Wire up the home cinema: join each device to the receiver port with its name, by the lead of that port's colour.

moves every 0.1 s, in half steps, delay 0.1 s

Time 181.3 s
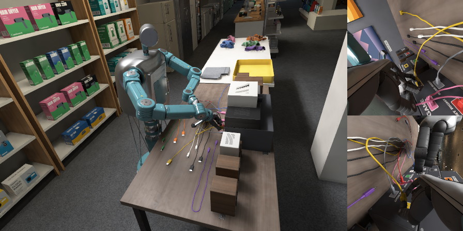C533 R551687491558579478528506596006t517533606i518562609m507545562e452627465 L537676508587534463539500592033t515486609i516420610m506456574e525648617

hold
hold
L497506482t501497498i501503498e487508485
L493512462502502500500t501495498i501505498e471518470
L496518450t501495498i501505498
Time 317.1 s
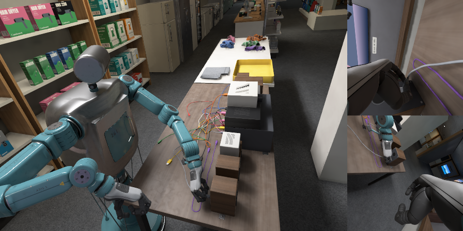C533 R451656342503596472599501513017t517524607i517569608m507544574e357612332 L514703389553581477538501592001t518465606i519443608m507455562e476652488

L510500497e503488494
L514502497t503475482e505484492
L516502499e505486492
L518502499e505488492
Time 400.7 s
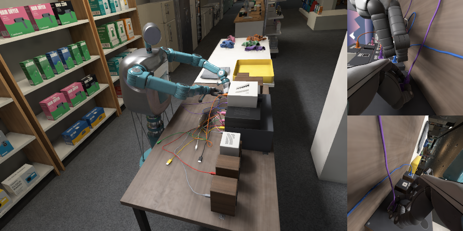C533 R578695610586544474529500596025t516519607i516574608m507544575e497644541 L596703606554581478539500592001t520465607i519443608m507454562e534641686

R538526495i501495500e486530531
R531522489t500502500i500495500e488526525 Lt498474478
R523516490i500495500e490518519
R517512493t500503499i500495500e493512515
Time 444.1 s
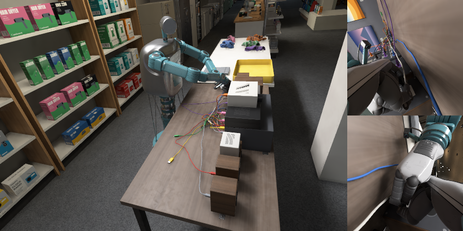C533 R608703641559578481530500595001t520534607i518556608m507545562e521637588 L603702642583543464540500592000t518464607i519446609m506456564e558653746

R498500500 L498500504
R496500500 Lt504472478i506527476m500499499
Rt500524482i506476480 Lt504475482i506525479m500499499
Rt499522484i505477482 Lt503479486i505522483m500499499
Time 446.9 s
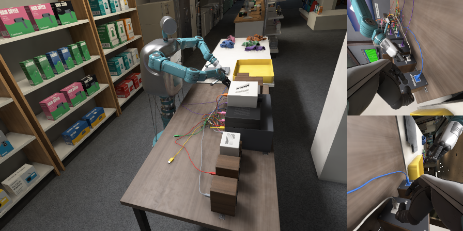C533 R601695643559578481531500595013t517527607i517566607m507543574e518635581 L599679692571570503495500600008t518470606i518436607m506457574e550623782

L492456571494456531500
L490456571490456531500
L488454573488456529500
L490452579486456529500
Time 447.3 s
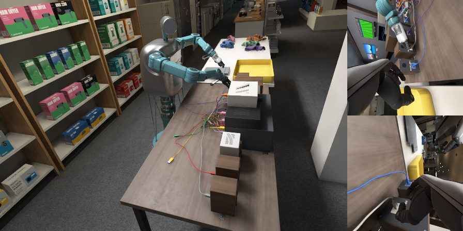C533 R601695643559578481531500595013t517527607i517566607m507543574e518635581 L596670708549585519463500593008t518470606i518436607m506457574e542617790

L489450581486460525500
L489452581486464521500
L489462567489474517500
L494472547493482511500
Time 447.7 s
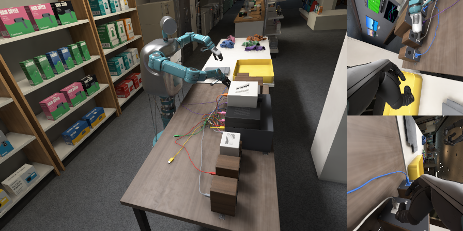C533 R601695643559578481531500595013t517527607i517566607m507543574e518635581 L592660726527594521437501578008t518470606i518436607m506457574e530613798

L498484524
hold
L500500500500500500500
hold
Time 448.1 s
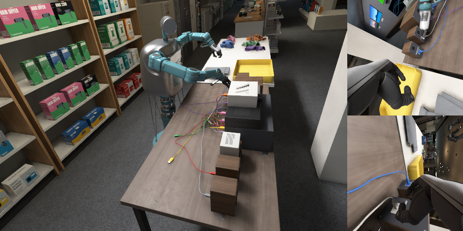C533 R601695643559578481531500595013t517527607i517566607m507543574e518635581 L591656732521596519431500573008t518470606i518436607m506457574e525613801

L500502500
hold
hold
R498500500
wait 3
Re496512500
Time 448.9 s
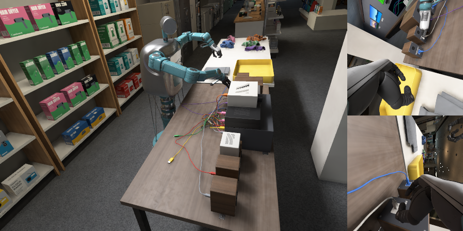C533 R601695643559578481531500595013t517527607i517566607m507543574e518635581 L591656732521596519431500573008t518470606i518436607m506457574e525613801

Re490532501
Re484548503
Re481552508
Re479552514
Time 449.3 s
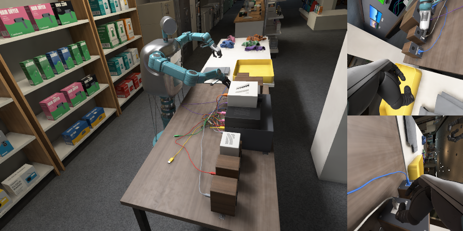C533 R601695643559579481531500595013t517527607i517566607m507543574e516641581 L591656732521596519431500573008t518470606i518436607m506457574e525613800

R500500502e479552518
Re480552522
Re480552526
Re484542523
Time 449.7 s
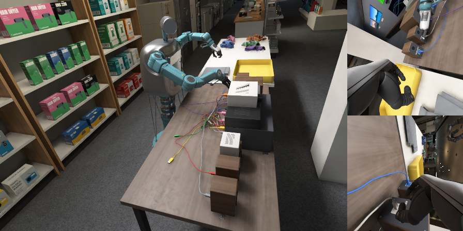C533 R601695644559579481531500595013t517527607i517566607m507543574e511652585 L591656732521596519431500573008t518470606i518436607m506457574e525613801

hold
hold
hold
R500500500
hold
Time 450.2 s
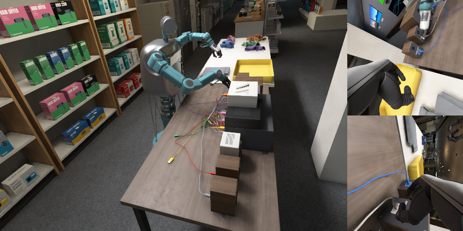C533 R601695644559579481531500595013t517527607i517566607m507543574e509657588 L591656732521596519431500573008t518470606i518436607m506457574e525613800

R495488492500504500500t500499499i500502500
R489466483500512500500
R477442468500526500500t500499500
R466426453500540500500
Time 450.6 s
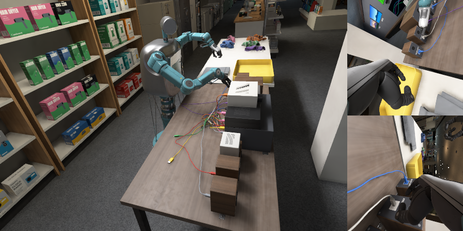C533 R599690641558578477537500593014t517526606i517568607m507543574e509657586 L591656732521596519431500573008t518470606i518436607m506457574e525613801

R457422441500550500500
R452428432500556500500
R450440428500558500500
R450452430500558500500
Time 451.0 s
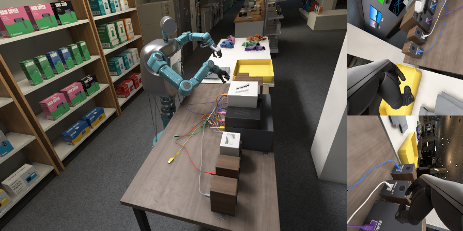C533 R590674627546578458568499574014t517526607i517568607m507543574e505657581 L591656732521596519431500573008t518470606i518436607m506457574e525613801

R450462430498558500500
R450468432498560502500
R452472434498560502500
R455474435498558502500
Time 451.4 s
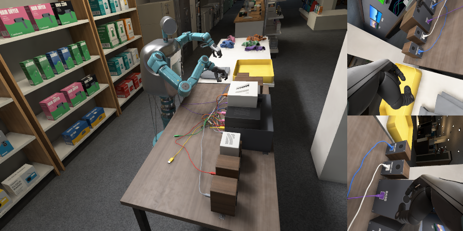C533 R578666611524579443592499539014t517526607i517568607m507543574e503657579 L591656732521596519431500573008t518470606i518436607m506457574e525613801

R459478445498552502500
R471484458500540500500
R480488472500530500500e507482491
R482488477498524502500e516430455
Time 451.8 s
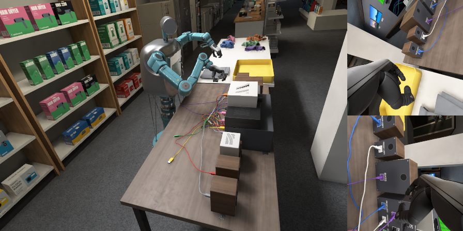C533 R570662601504579439600499506014t517526607i517568607m507543574e504657579 L591656732521596519431500573008t518470606i518436607m506457574e525613801

R480488474498526502500e522362424
R470486456500538502500e518324424
R461482441502550502500e508328449
R457478435502558502500e498352470
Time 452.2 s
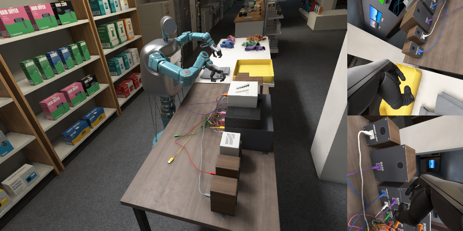C533 R564659593489578438598500482014t517526607i517568607m507543574e508632567 L591656732521596519431500573008t518470606i518436607m506457574e525613801

R457474435502560500500e493376489
R455472437500560500500e488398495
R455472437500558500500e482412497
R455472435500558500500e478430496
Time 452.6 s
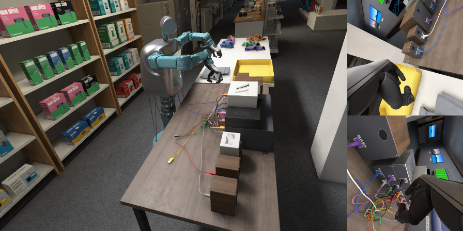C533 R553653579464578449581499442014t517526607i517568607m507543574e506605563 L591656732521596519431500573008t518470606i518436607m506457574e525613800

R452472434500558500500e471442494
R450474430502558502500e467446493
R448474426500556502500e465454491
R445478420500556500500e459464485
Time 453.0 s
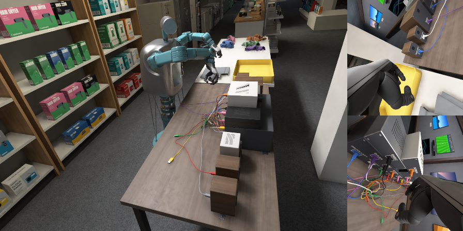C533 R542648565446578469550500413014t517526607i517568607m507543574e500591561 L591656732521596519431500573008t518470606i518436607m506457574e525613801

R441484417500556500500e456476481
R437502413500554500500e458496475
R439520415500548502500e462510473
R452532432500536502500
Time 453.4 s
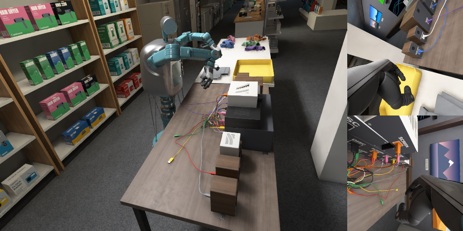C533 R529646548438578494511500401014t517526607i517568607m507543574e491586557 L591656732521596519431500573008t518470606i518436607m506457574e525613801

R468534454498522500500
R484522479498510500500
hold
R500500500
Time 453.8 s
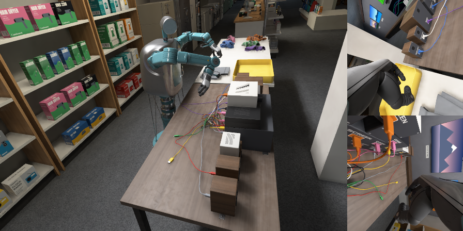C533 R523652540437578503496500400014t517526607i517568607m507543574e487590553 L591656732521596519431500573008t518470606i518436607m506457574e525613801

hold
B500499500
B496494500
B487486500
B478475500
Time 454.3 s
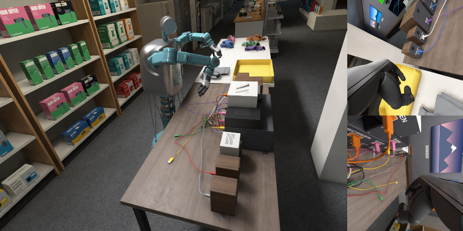C533 R522652539437578502496500400014t517526607i517568607m507543574e486590552 L590657731520596519431500573008t518470606i518436607m506457574e524613800

B470465500
B465459500
B462456499
B462456499
